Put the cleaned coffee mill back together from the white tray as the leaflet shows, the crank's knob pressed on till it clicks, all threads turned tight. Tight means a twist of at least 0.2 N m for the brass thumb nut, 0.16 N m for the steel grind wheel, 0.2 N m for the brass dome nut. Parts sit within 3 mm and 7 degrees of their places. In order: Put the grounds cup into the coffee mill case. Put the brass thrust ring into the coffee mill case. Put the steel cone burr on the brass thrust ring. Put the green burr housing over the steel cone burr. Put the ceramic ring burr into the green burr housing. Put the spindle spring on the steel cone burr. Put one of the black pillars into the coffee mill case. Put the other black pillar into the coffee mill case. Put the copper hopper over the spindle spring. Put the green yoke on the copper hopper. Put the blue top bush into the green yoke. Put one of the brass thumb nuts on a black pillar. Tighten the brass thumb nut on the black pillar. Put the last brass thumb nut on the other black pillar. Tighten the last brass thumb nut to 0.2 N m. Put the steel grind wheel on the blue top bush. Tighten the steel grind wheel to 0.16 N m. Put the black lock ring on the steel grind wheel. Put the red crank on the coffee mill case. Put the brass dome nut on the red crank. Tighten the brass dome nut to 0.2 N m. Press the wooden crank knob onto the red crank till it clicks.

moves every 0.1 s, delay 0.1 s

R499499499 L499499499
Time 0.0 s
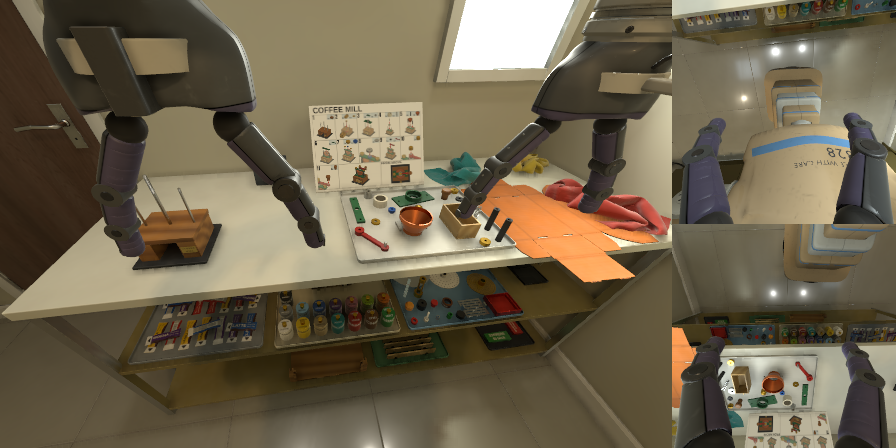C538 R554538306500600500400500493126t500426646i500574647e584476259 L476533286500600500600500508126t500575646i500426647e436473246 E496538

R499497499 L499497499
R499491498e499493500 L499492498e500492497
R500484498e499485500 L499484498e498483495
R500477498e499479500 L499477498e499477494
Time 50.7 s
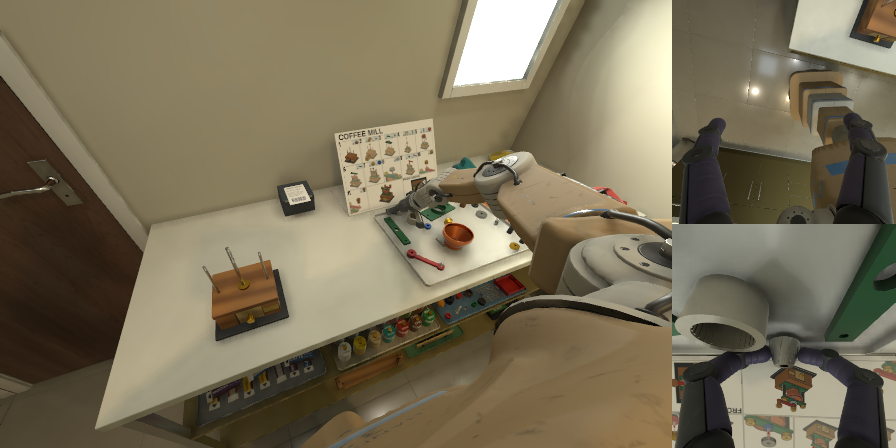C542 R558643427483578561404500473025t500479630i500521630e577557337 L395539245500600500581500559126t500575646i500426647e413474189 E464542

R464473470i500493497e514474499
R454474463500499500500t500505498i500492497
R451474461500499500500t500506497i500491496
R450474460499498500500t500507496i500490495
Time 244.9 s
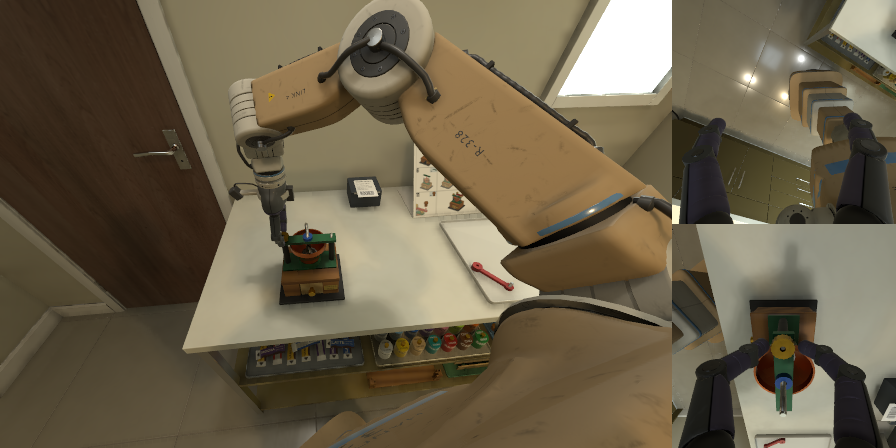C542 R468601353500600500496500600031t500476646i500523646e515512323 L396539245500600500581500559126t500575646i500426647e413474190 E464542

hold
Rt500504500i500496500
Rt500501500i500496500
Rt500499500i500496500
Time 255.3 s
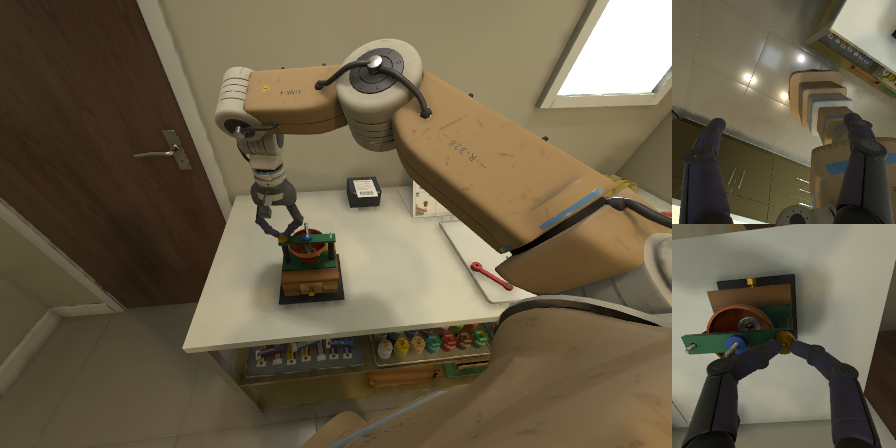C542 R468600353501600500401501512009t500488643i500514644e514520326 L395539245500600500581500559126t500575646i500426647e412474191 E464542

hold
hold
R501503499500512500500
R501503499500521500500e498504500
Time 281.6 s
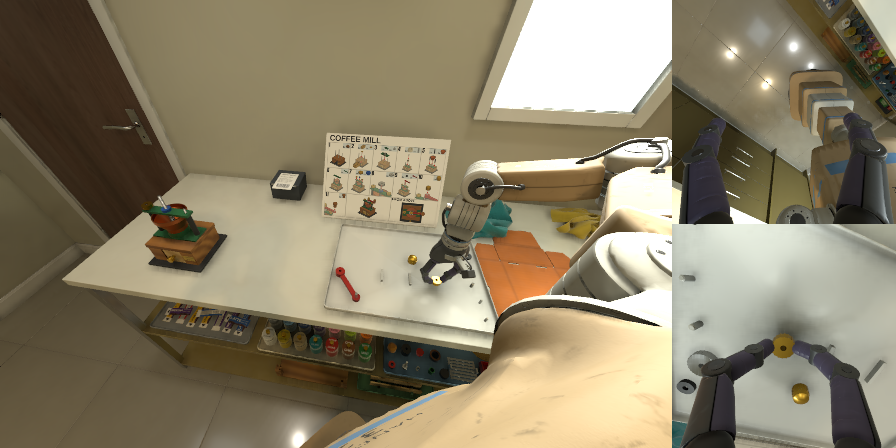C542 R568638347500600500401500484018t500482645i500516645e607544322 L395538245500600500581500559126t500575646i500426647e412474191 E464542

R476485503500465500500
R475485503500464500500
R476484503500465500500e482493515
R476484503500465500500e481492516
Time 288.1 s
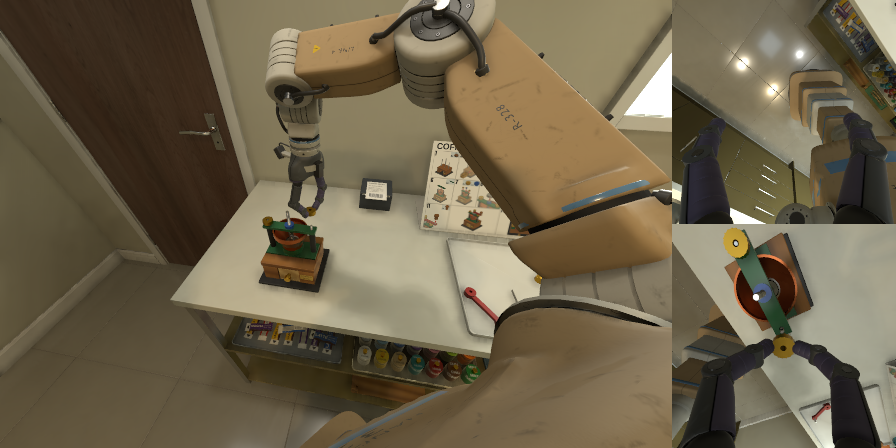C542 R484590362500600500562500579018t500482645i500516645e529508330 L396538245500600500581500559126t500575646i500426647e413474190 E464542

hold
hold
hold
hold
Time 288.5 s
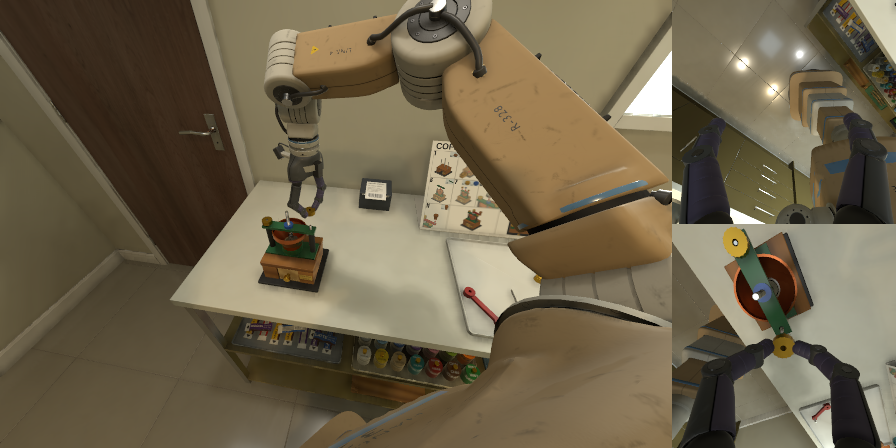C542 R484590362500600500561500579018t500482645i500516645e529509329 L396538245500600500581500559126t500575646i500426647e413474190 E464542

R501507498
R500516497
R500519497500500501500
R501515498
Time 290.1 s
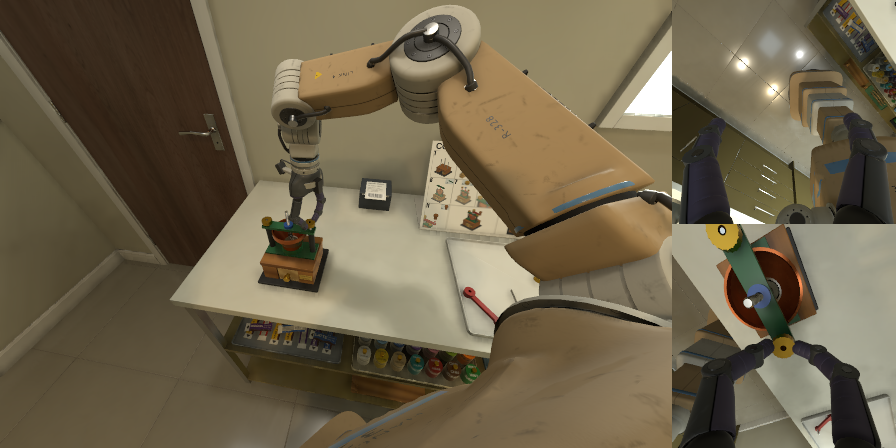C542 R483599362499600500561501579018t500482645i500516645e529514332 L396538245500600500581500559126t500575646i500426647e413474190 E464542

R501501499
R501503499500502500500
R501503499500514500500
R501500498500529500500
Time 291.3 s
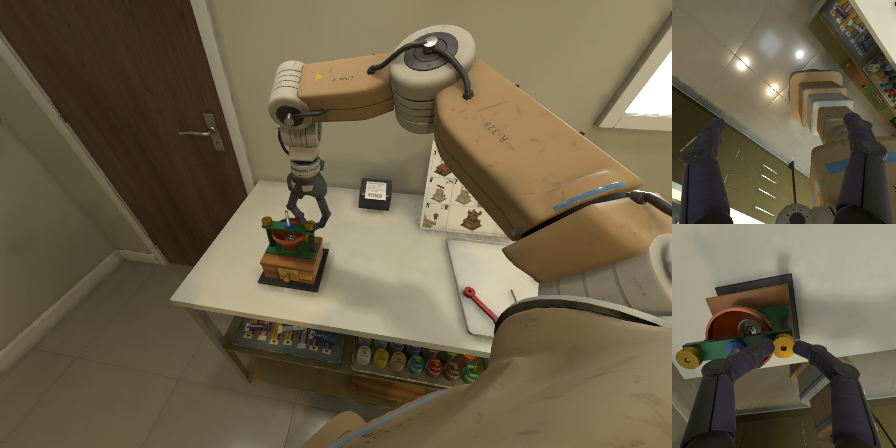C542 R484601362500600500588501453018t500482645i500517645e529517334 L396538245500600500581500559126t500575646i500426647e413474190 E464542

R501499499500558500500e495501498
R501499498500557500500e495500498
R501499498500557500500e494500498
R501499498500557500500
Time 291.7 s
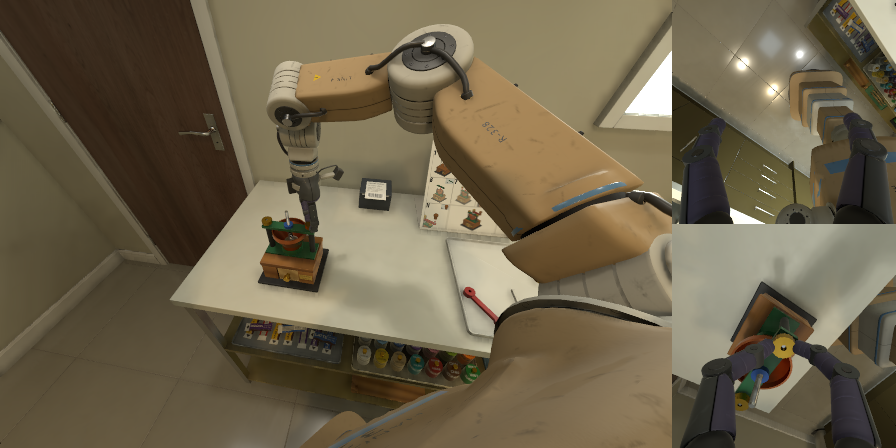C542 R484601362500600501526501403018t500482645i500516645e529517334 L396538245500600500581500559126t500575646i500426647e413474190 E464542

R501498499500557500500e494502498
R501498499500558500500e494499497 L501499499
R501499499500558500500
R501499499500556500500e496505500
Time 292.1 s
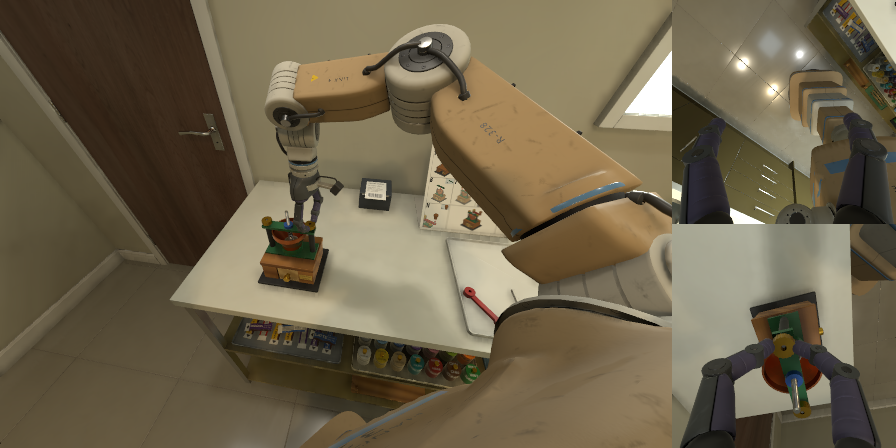C542 R483601362501600500446501416018t500482645i500516645e528517333 L396538245500600500581500559126t500575646i500426647e413474190 E464542

R501499499500558500500e496500498
R501498499500558500500
R501498499500558500500e497502499
R501499499500558500500e498501499
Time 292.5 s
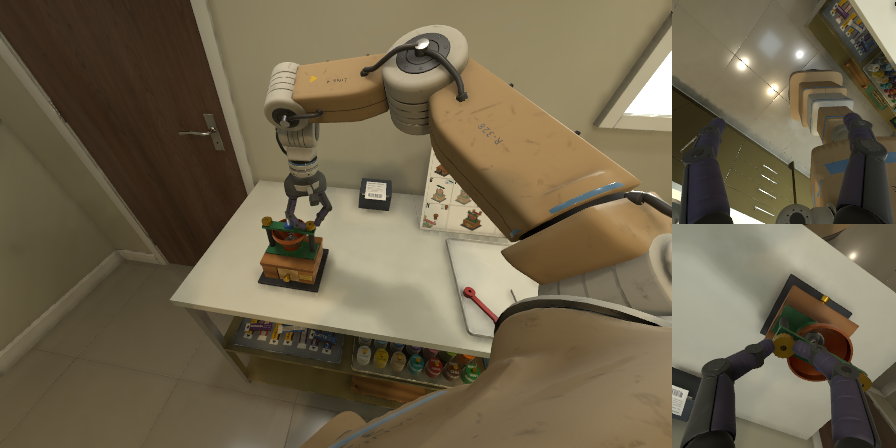C542 R483601362501600499400501491018t500482645i500516645e528518333 L396538245500600500581500559126t500575646i500426647e413474190 E464542

R501499498500557500500e498500499
R501499499500557500500e499501500
R501498499500557500500
R501498499500557500500e500504501
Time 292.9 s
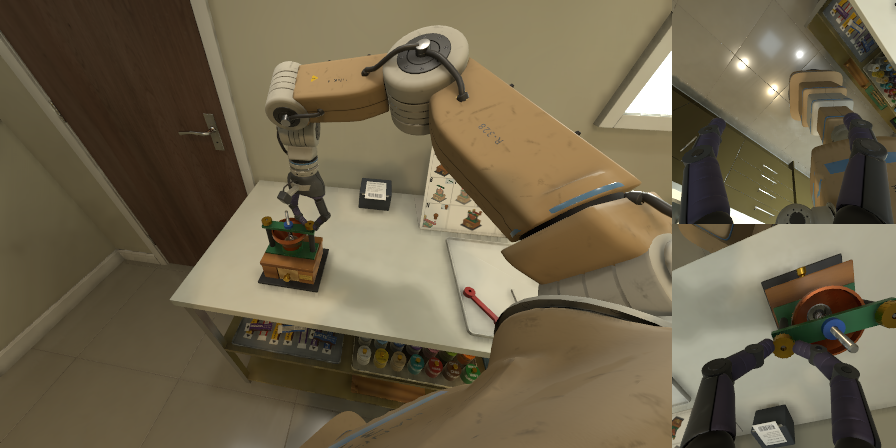C542 R483601362500600499419501559018t500482645i500516645e528518333 L396538245500600500581500559126t500575646i500426647e413474190 E464542

R501499499500557500500
R501499499500554500500e500505501
R501499499500534500500
R501498499500513500500
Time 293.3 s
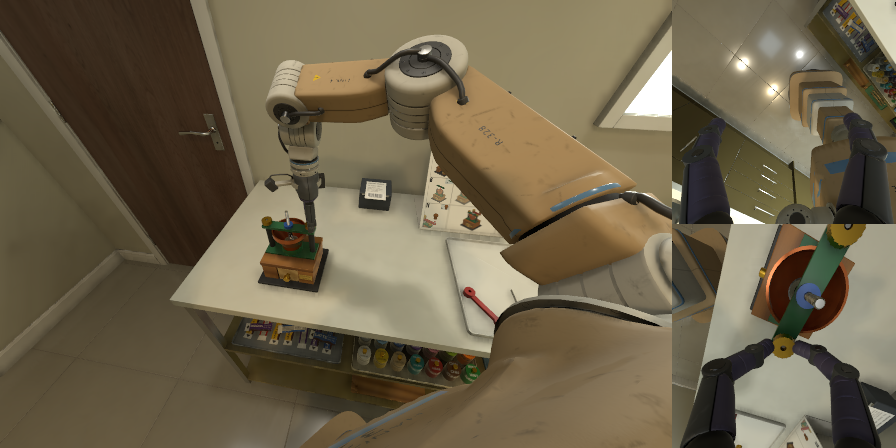C542 R483601362500600499487501599018t500482645i500516645e529520334 L396538245500600500581500559126t500575646i500426647e413474190 E464542

hold
hold
R501498498t500515494i500479492
R501496498501497500500t500505498i500493498
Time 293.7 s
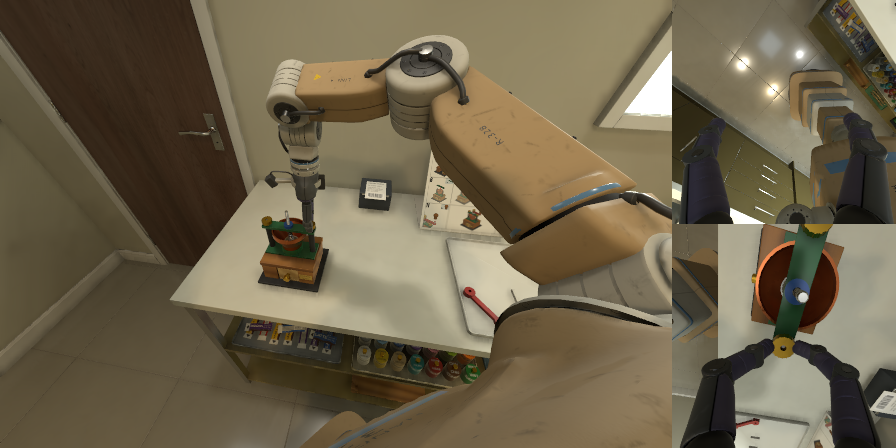C542 R483601362500600499498501600018t500482645i500516645e529520334 L396538245500600500581500559126t500575646i500426647e413474190 E464542

R501495498501489500500t500499500i500501500
R501495498501479500500t500497500i500503500
R501495498500463500500t500497500
R501497498500449500500
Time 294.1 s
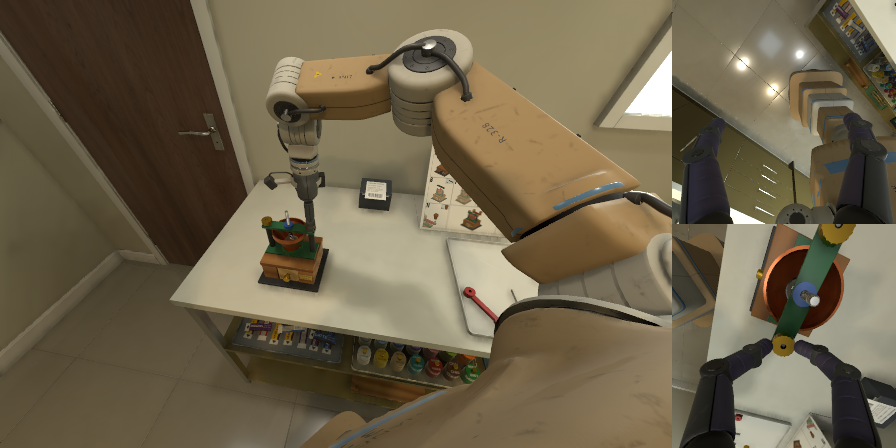C542 R483599362500600500469500595024t500479645i500520646e529518334 L396538245500600500581500559126t500575646i500426647e413474190 E464542

R501498499501443500500i500501499e496490495
R501499498501442500500t500499500i500502500
R501498498500442500500t500499500i500503500
R502499499500442500500t500498500i500503501e497499498
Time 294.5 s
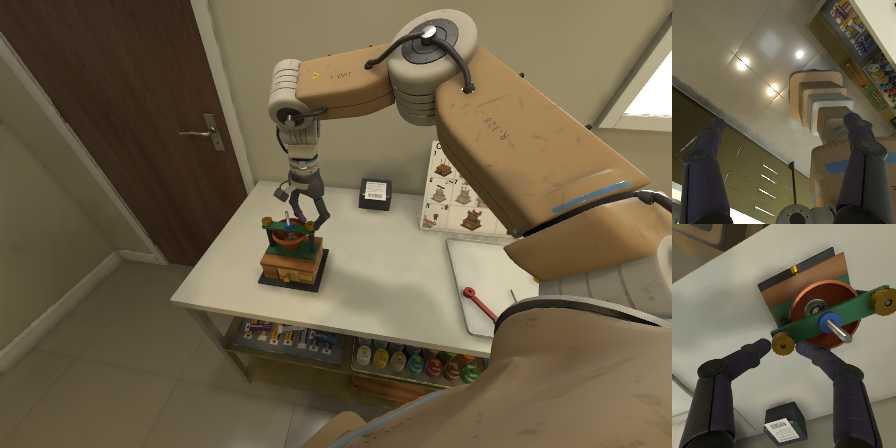C542 R483599362500600500414500551027t500478645i500521646e529514332 L396538245500600500581500559126t500575646i500426647e413474190 E464542

R502499499500442500500
R502499499500441500500e497505501
R501498499500441500500
R501499499500443500500i500501500e497503500
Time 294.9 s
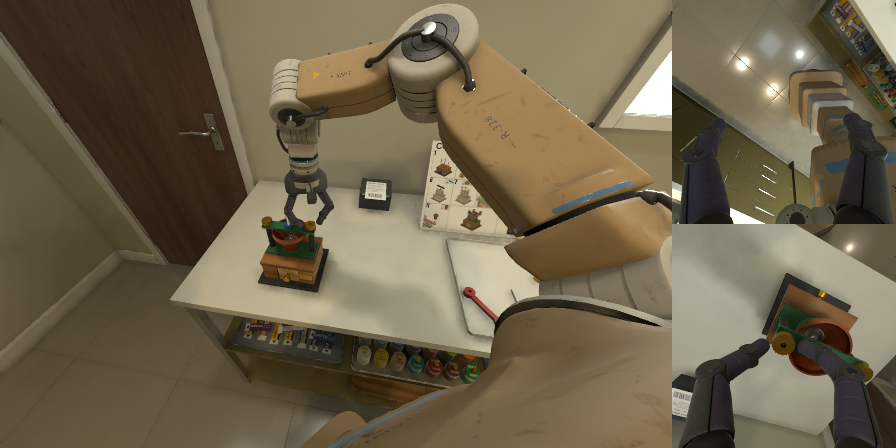C542 R483599362500600500405500470031t500476645i500523646e529513332 L396538245500600500581500559126t500575646i500426647e413474190 E464542

R501499499500442500500e496502499
R501499499500441500500e497503500
R501499499500441500500
R501499498500443500500e497501499
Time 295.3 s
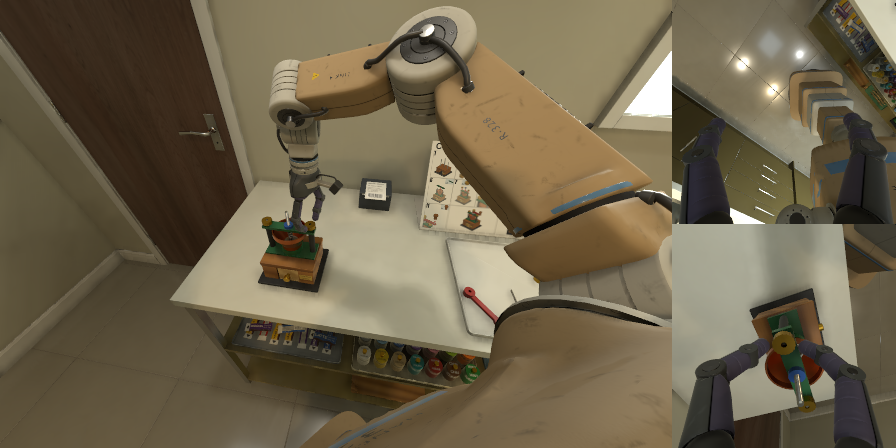C542 R483599362500600500459500409031t500476645i500524646e528514332 L396538245500600500581500559126t500575646i500426647e413474190 E464542

R501499498500443500500e498504500
R502499499500442500500
R501498499500442500500e497500498
R501498499500442500500e499503500
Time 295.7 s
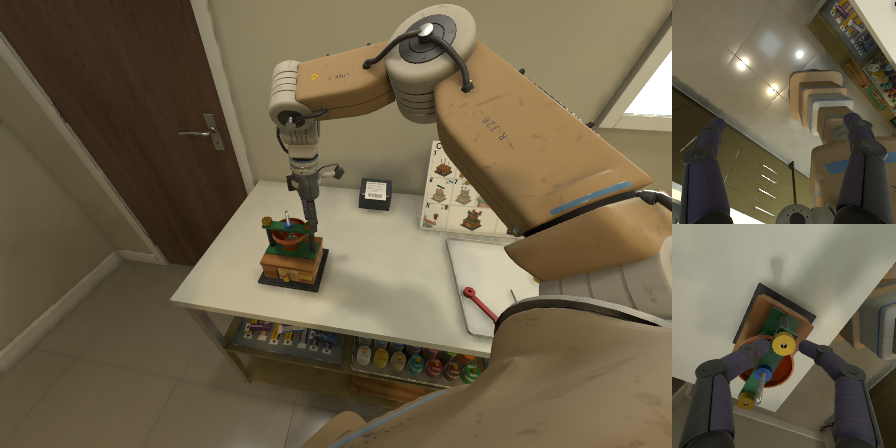C542 R484599362500600499539499408031t500476645i500524646e528514332 L396538245500600500581500559126t500575646i500426647e413474190 E464542

R501499499500442500500e497504500
R501499499500441500500e498503500
R501499499500442501500
R501499499500443501500e499501500
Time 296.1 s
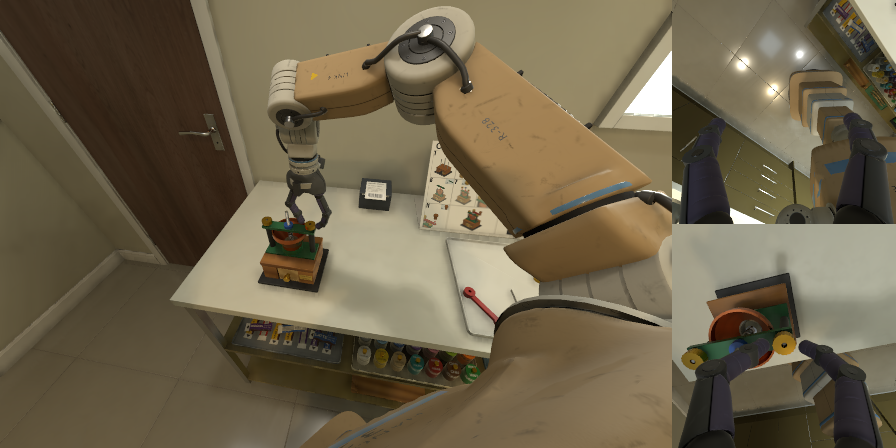C542 R483599362500600500595499468031t500476645i500524646e528514332 L396538245500600500581500559126t500575646i500426647e413474190 E464542

R501498498500442500500e497502499
R501499498500442500500e497503500
R501499499500443500500
R501500499500441500500e498501499
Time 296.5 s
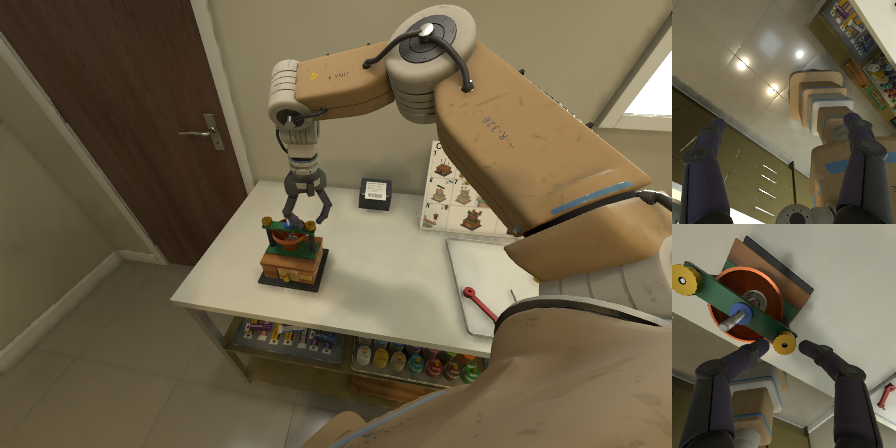C542 R483599362500600500588500548031t500476645i500524646e528514332 L396538245500600500581500559126t500575646i500426647e413474190 E464542

R501501499500442500500
R501503499500445500500
R501501499500466501500
R502499499500487501500
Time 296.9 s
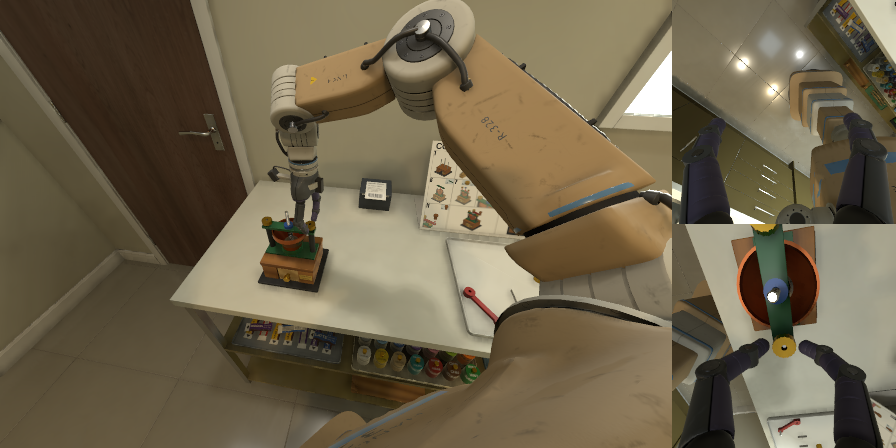C542 R483601362501600500528500596031t500476645i500524646e528512331 L396538245500600500581500559126t500575646i500426647e413474190 E464542

R502499499
R501499499500500500500
hold
Rt500504500i500495500
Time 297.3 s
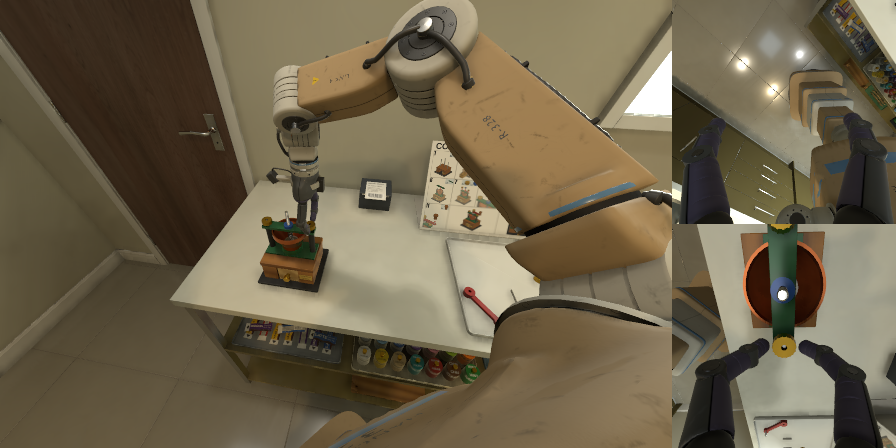C542 R483601362500600500523500597031t500476645i500524646e528512331 L396538245500600500581500559126t500575646i500426647e413474190 E464542

hold
hold
Rt500504500i500495500
Ri500499500
Rt500499500i500499499
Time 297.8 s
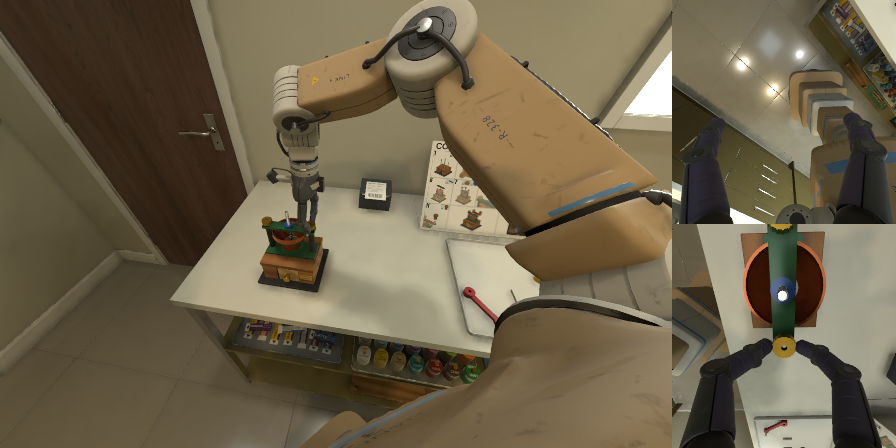C542 R483601362500600500524500597023t500480646i500520647e528512331 L396538245500600500581500559126t500575646i500426647e413474190 E464542

Rt500506498i500488496
Rt500514495i500477491
R501499499500502500500t500519492i500472487
R501499498500514500500
R501499498500529500500t500519492i500473487
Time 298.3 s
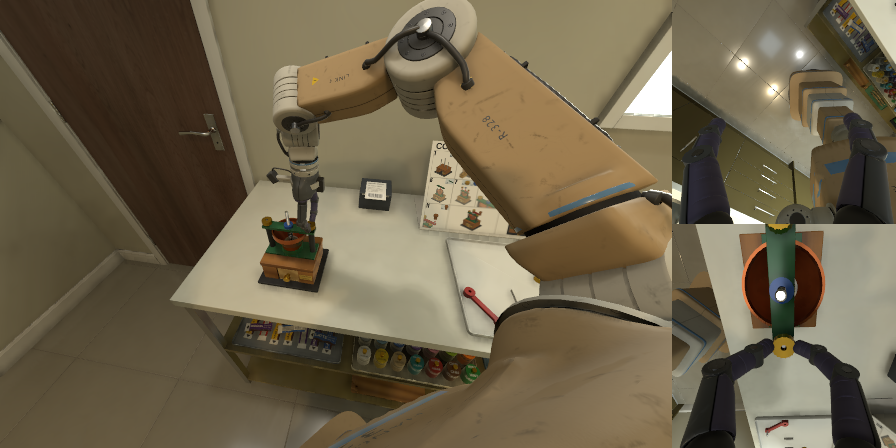C542 R483601362500600500526500596019t500482645i500517646e528512331 L396538245500600500581500559126t500575646i500426647e413474190 E464542

R501498498500544500500
R501498498500553500500
R501499499500557500500
R501499499500557500500
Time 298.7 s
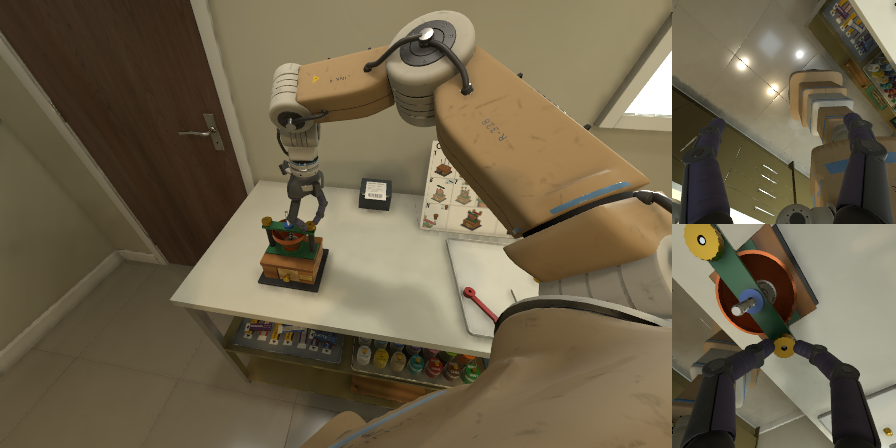C542 R483601362500600500579500561018t500482645i500517646e529515332 L396538245500600500581500559126t500575646i500426647e413474190 E464542

R501498498500557500500
R500499498500556500500e495505500
R500499499500557500500e495500498
R500498499500556499500
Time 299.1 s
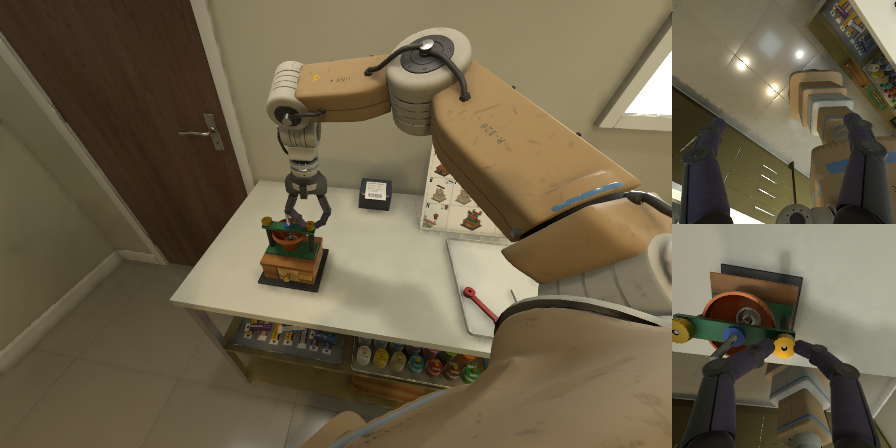C542 R483601362500600500599500483018t500482645i500517646e529518334 L396538245500600500581500559126t500575646i500426647e413474190 E464542

R500498498500557500500e496502499
R500499498500558500500e498500499
R500498499500557500500
R500498499500556500500e497501499
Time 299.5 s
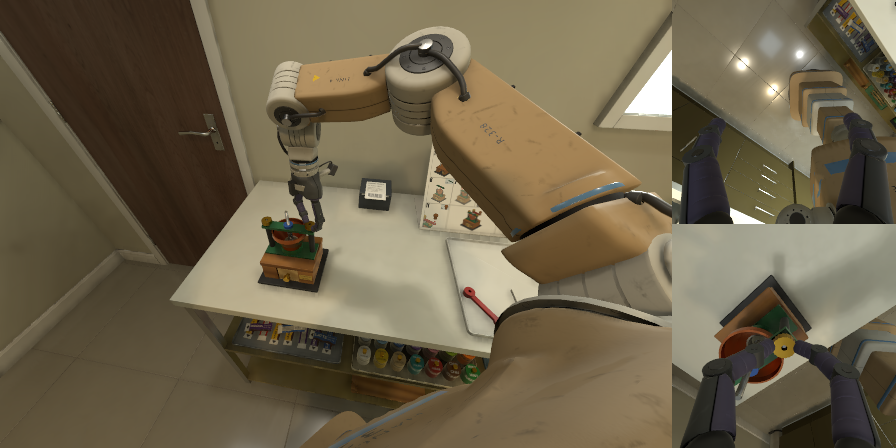C542 R483601362500600499555500416018t500482645i500517646e528518333 L396538245500600500581500559126t500575646i500426647e413474190 E464542

R500499499500557500500e498498498
R500498498501558500500
R500498499500557500500e497501499
R500499499500557500500e498501499
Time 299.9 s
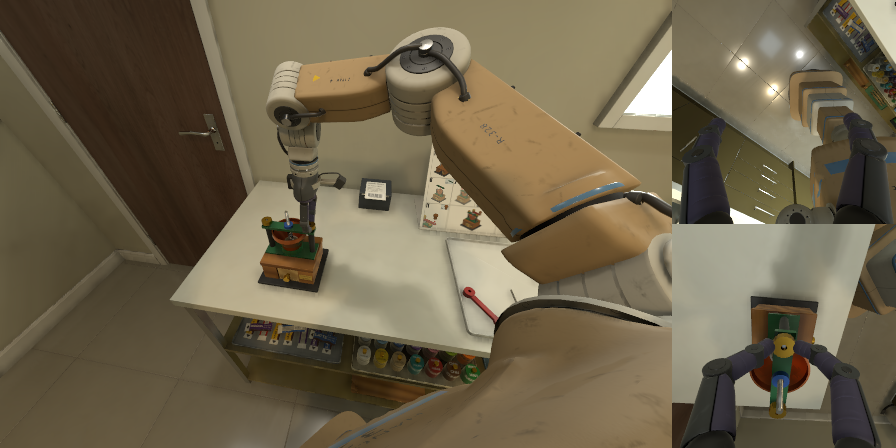C542 R483601362500600500476500403018t500482645i500517646e528518334 L396538245500600500581500559126t500575646i500426647e413474190 E464542

R500498499500556500500e497501499
R500498499500558500500e497501499
R500499499500557500500e497501499
R500499499501557500500e498500499
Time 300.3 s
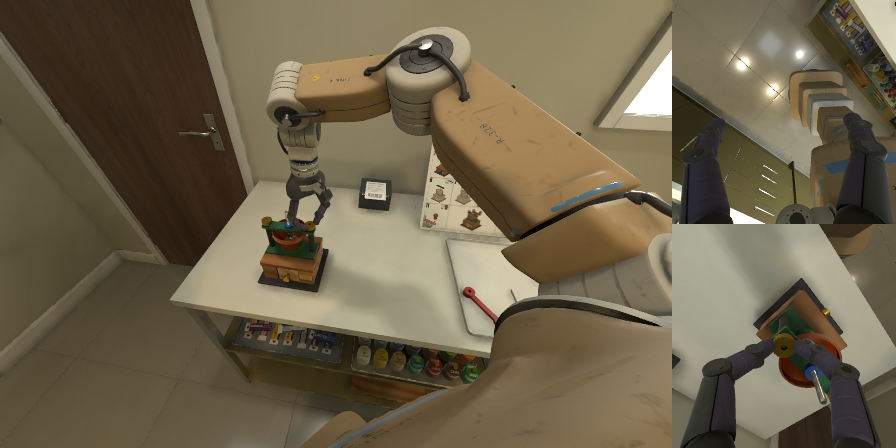C542 R483601362500600500412500452018t500482645i500517646e528518334 L396538245500600500581500559126t500575646i500426647e413474190 E464542

R500498499501556500500e498501499
R500498499500558500500e498501499
R500499499500557501500e497502500
R500499499500558500500e499503500
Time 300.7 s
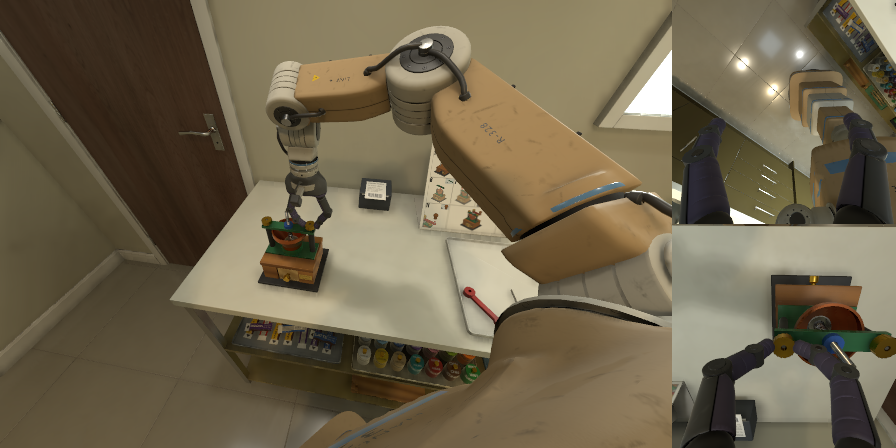C542 R483601362500600500405500530018t500482645i500517646e528518334 L396538245500600500581500559126t500575646i500426647e413474190 E464542

R501498499500558500500e497502499
R501498499500558500500
R501499499501558500500e498503500
R501499499501554500500
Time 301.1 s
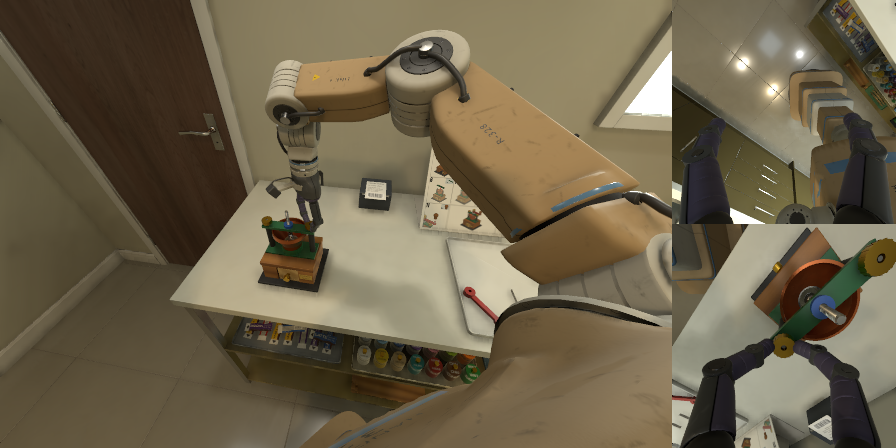C542 R483601362500600500458500591018t500482645i500517646e528519334 L396538245500600500581500559126t500575646i500426647e413474190 E464542

R501498499500534500500
R501499499500514500500
hold
hold
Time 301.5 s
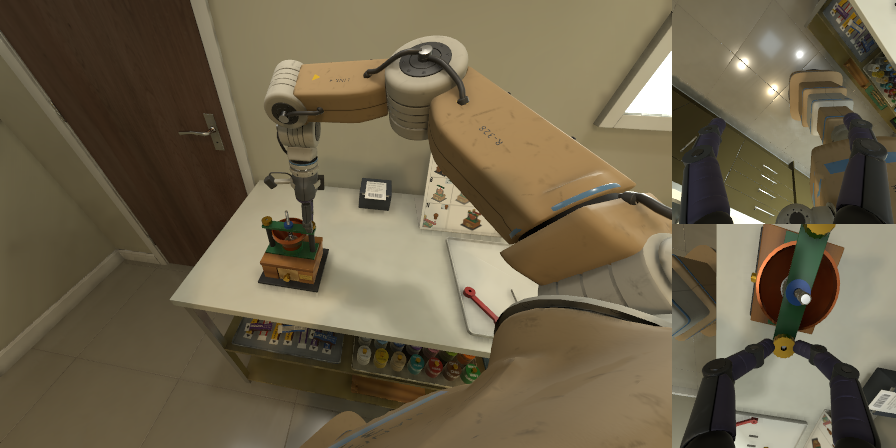C542 R483601362501600500498500600018t500482645i500517646e528520334 L396538245500600500581500559126t500575646i500426647e413474190 E464542

R501497499500499501500t500514494i500479491
R501496499500497501500t500505499i500493498
R501496499500489500500t500499500i500501500
R501495499500478500500t500497500i500503500
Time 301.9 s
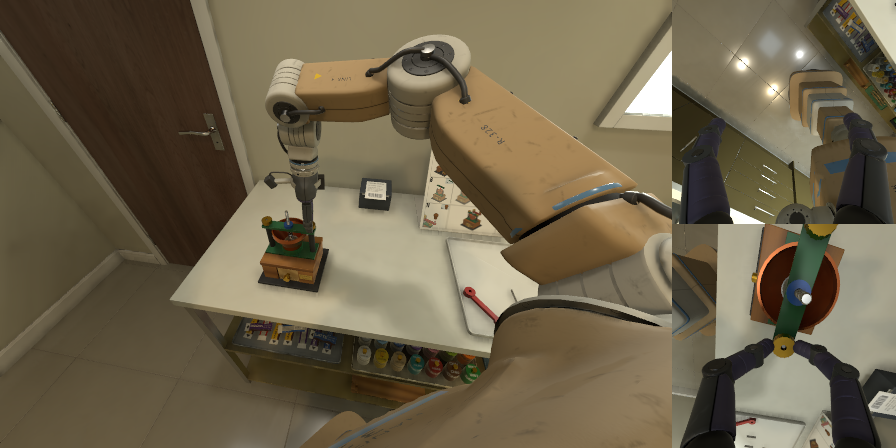C542 R483600362500600500491500600021t500480646i500518646e529519334 L396538245500600500581500559126t500575646i500426647e413474190 E464542

R501496499500463500500t500496499i500504499e496492496
R501498498500450500500i500503500e497490495
R501498498500443500500i500503500
R501499499500441500500i500503501
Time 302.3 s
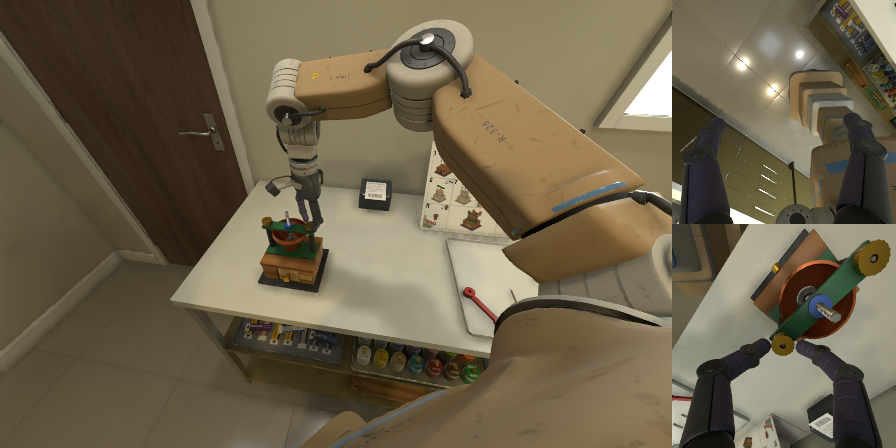C542 R483600362500600500441500581027t500477645i500521646e529516333 L396538245500600500581500559126t500575646i500426647e413474190 E464542

R501499499500441500500t500499501
R502499499500442500500e498500499
R501498499500441500500
R501499499500441500500e498503500
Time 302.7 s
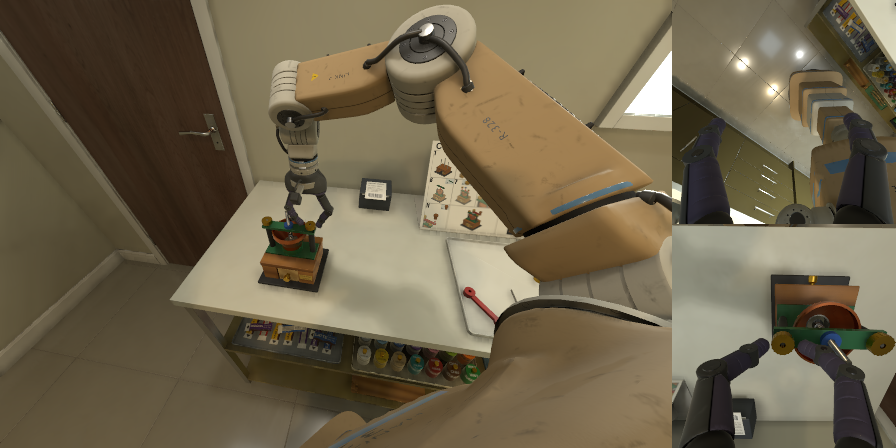C542 R483600362500600500400500508031t500476646i500523647e528514332 L396538245500600500581500559126t500575646i500426647e413474190 E464542

R501499498500442500500
R502499498500442500500e498504501
R501498499500441500500
R501499499500441500500e497504500
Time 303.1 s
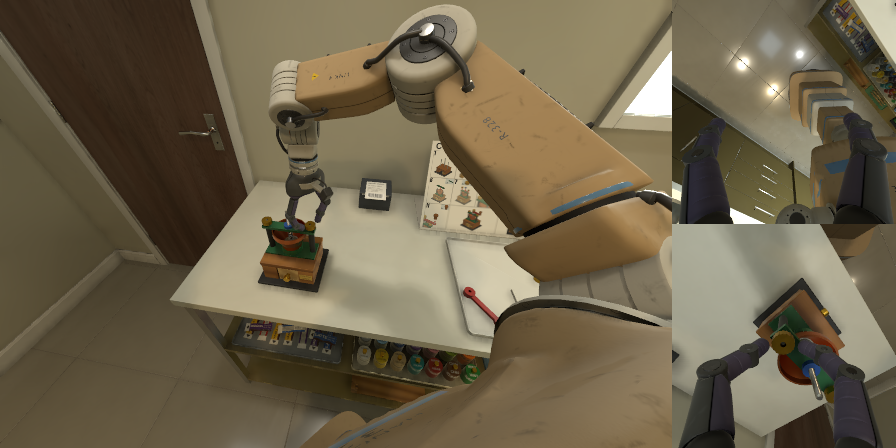C542 R483599362500600500428500431031t500476646i500523647e528514332 L396538245500600500581500559126t500575646i500426647e413474190 E464542

R501499499500442500500
R502499498500441500500e498502500
R501498499500442500500e498503500
R501499499500441500500e498505501
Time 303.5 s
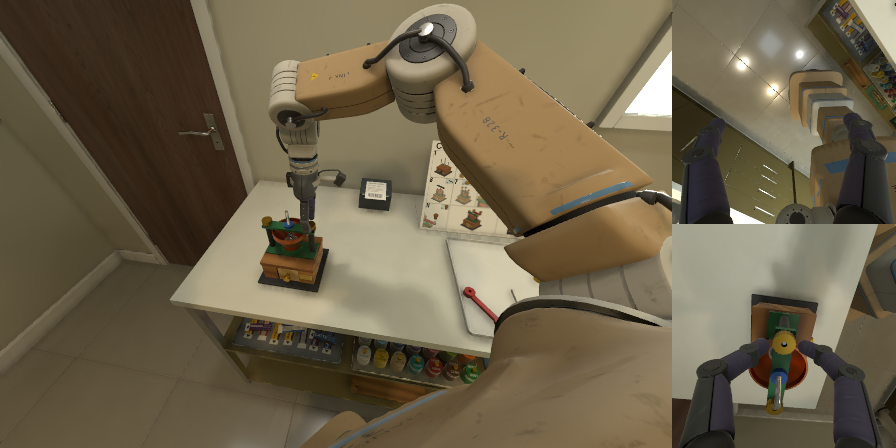C542 R483599362500600500503500400031t500476646i500523647e528514332 L396538245500600500581500559126t500575646i500426647e413474190 E464542

R501499499500442500500
R501499499500441500500e497501499
R501498498500442500500
R501499498500442500500e498501499
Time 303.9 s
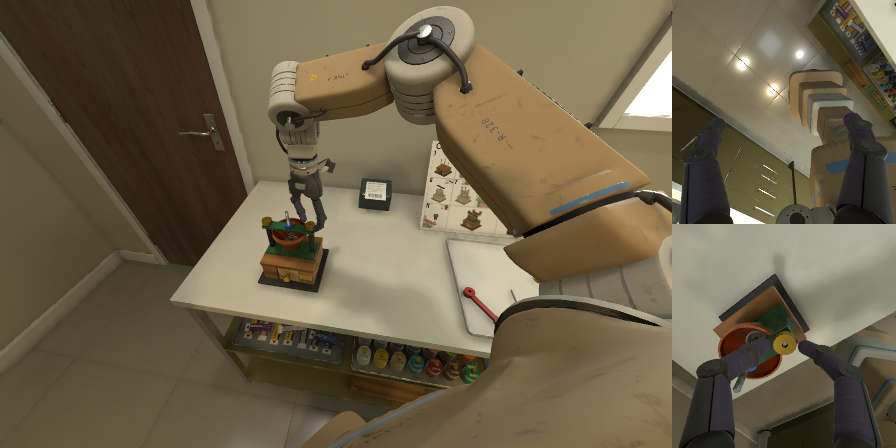C542 R483600362500600500576499435031t500476646i500523647e528514332 L396538245500600500581500559126t500575646i500426647e413474190 E464542

R501498499500441501500e498504501
R501499499500442500500e498505501
R501499499500442500500
R501499499500441500500e497501499
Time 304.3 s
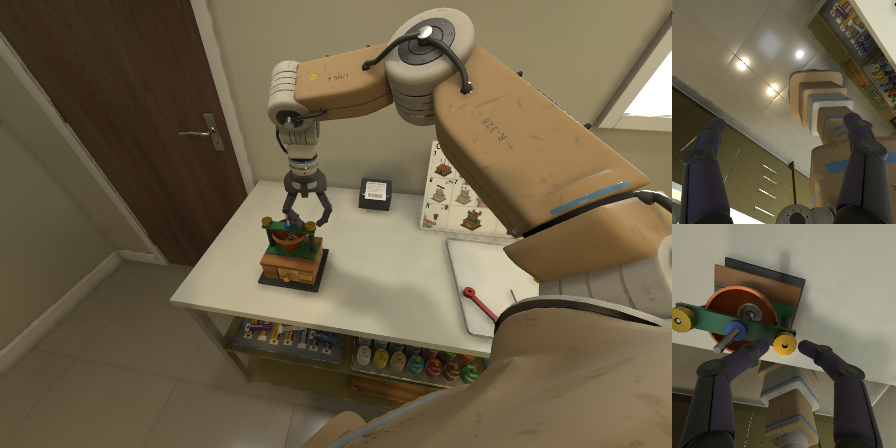C542 R483600362500600500599500513031t500476646i500523647e528514332 L396538245500600500581500559126t500575646i500426647e413474190 E464542

R501499499500441500500e499503500
R502500499500441500500
R501501499500441500500
R501502498500446500500
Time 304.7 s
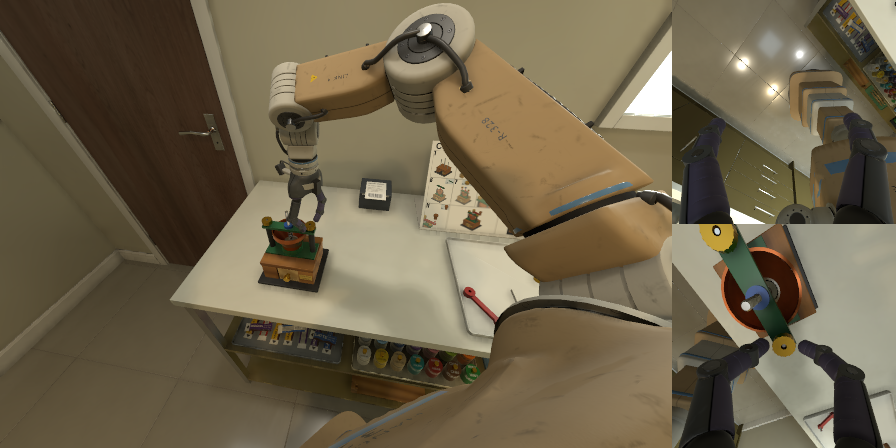C542 R483600362501600500556500583031t500476646i500523647e528513331 L396538245500600500581500559126t500575646i500426647e413474190 E464542

R501501499500465501500
R502500499500486501500
R502499499500498500500
R501499499
